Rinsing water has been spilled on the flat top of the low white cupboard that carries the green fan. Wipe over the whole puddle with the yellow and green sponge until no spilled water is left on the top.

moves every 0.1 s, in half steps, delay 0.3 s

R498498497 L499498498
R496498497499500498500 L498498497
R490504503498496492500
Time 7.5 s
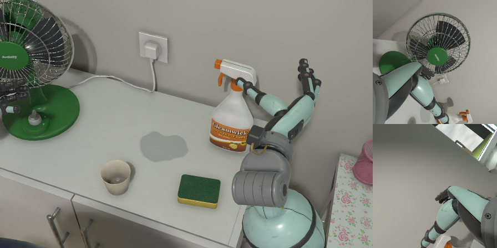C548 R542621388472497596596490528096t515488623i521606624m504606625r487607622e563697317 L416655407597497523521471407096t515512623i521394624m504394625r487393622e373723333

R479512512493490483500
R467524519488484475500e528500480 L499498498
R456538524485478465500e539494471
R452556525480472456500e546496463
R449574524475466452500e550490458
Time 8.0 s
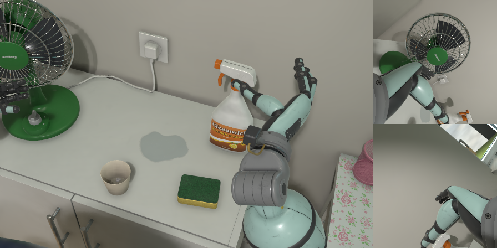C548 R539623389469502595594485531096t515488623i521606624m504606625r487607622e564697316 L416655407597497523521471407096t515512623i521394624m504394625r487393622e373723333

R452592520473462451500e556486453
R459606513472458454500e558482447
R471616502470456459500e557480443
R485618490472458465500e555476439
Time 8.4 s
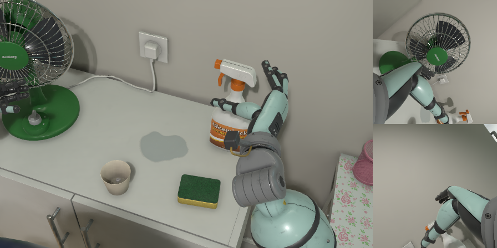C548 R529636394455526585578465552096t515488623i521606624m504606625r487607622e574695310 L416655407597497523521471407096t515512623i521394624m504394625r487393622e373723333

R498616480473462472500e551474439
R510610474475466480500e545472441
R519598469477470488500e540474441
R525582468481476495500e531476448
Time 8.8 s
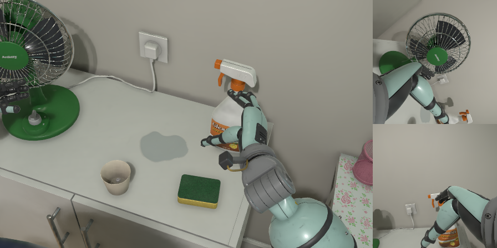C548 R522664394444560557542461582096t515488623i521606624m504606625r487607622e589689294 L416655407597497523521471407096t515512623i521394624m504394625r487393622e373723333

R529564470486482499500e524480457
R528550473489488501500e518480467
R525536479492492502500e512488477
R517522486e504494491
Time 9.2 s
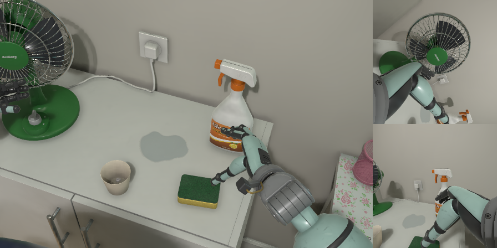C548 R526685387440572536522471593096t515488623i521606624m504606625r487607622e597683281 L416655407597497523521471407096t515512623i521394624m504394625r487393622e373723333

R507510492
R502502495
R498500497
hold
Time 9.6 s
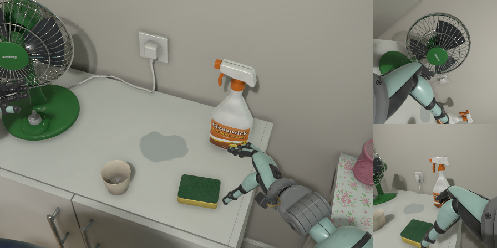C548 R531692384438572529517476596096t515488623i521606624m504606625r487607622e599681276 L416655407597497523521471407096t515512623i521394624m504394625r487393622e373723333

hold
hold
R498498497
R497496495
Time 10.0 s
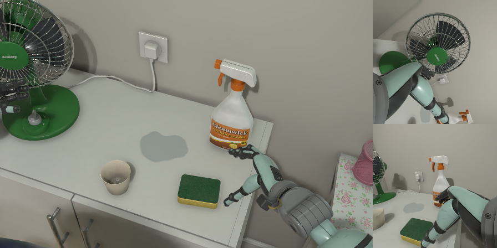C548 R531692383438572529517476596096t515488623i521606624m504606625r487607622e599681276 L416655407597497523521471407096t515512623i521394624m504394625r487393622e373723333

hold
hold
R498498497
hold
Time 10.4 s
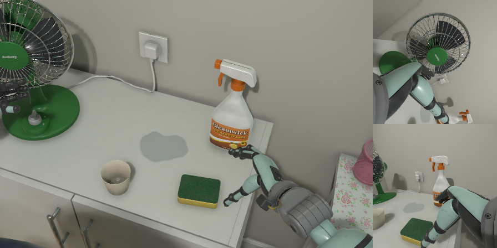C548 R531692383438572529517476596096t515488623i521606624m504606625r487607622e599681276 L416655407597497523521471407096t515512623i521394624m504394625r487393622e373723333

R496500497
R484508500
R469522501
R456532504
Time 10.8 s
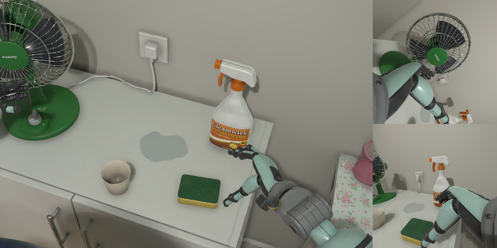C548 R531692383438572529517476596096t515488623i521606624m504606625r487607622e599681275 L416655407597497523521471407096t515512623i521394624m504394625r487393622e373723333

R450536505
R452538504500502500500
R459538505
R467536502
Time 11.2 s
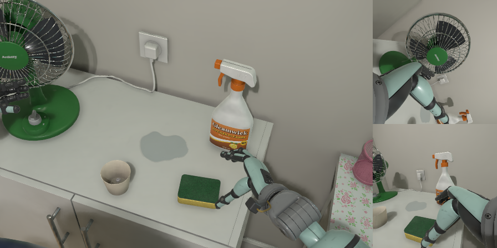C548 R526696384438572529517476596096t515488623i521606624m504606625r487607622e597684278 L416655407597497523521471407096t515512623i521394624m504394625r487393622e373723333

R476534502
R480528502
R486524499
R490514499
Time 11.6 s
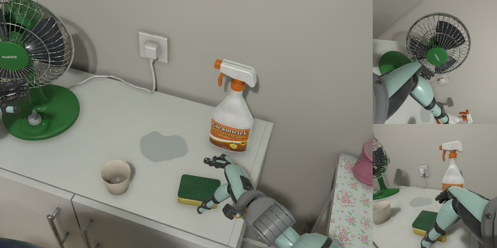C548 R516705385438573530518476595096t515488623i521606624m504606625r487607622e592694283 L416655407597497523521471407096t515512623i521394624m504394625r487393622e373723333

hold
hold
hold
R498498501t500502501i500498501m500497500r500497500
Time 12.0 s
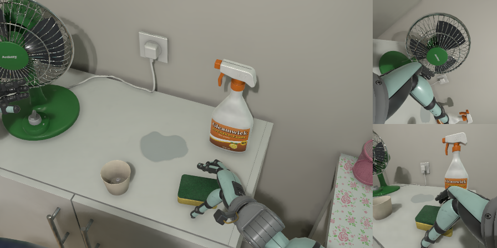C548 R514710386438573530518476595096t515488623i521606624m504606625r487607622e590696284 L416655407597497523521471407096t515512623i521394624m504394625r487393622e373723333

R497498504t500506501i500494501m500494500r500494500
Rt500509501i500491501m500491500r500491500
R500500500t500510501i500490500m500489500r500490500
R499500498t500511500i500490500m500489500r500489500
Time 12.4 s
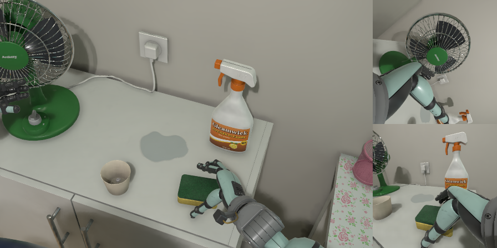C548 R514710386438573530518476595096t515489623i521605625m504605625r488605622e590696284 L416655407597497523521471407096t515512623i521394624m504394625r487393622e373723333

Rt500511500i500490500m500489500r500489500
R498500497t500511500i500489500m500489500r500489500
Rt500511500i500489500m500489500r500489500
R499500498t500504500i500498500m500499500r500495500
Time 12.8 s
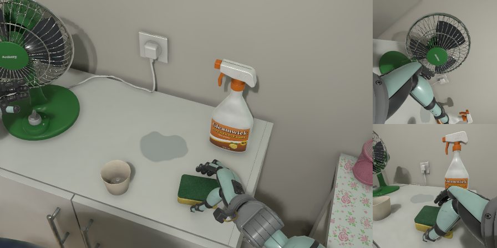C548 R514710387438573530518476595078t515500625i521593625m504594625r488594622e590696284 L416655407597497523521471407096t515512623i521394624m504394625r487393622e373723333

Rt500510500i500497500m500498500r500496500
Rt500516498i500494499m500496499r500496500
hold
Rt500514498i500492499m500494499r500495500
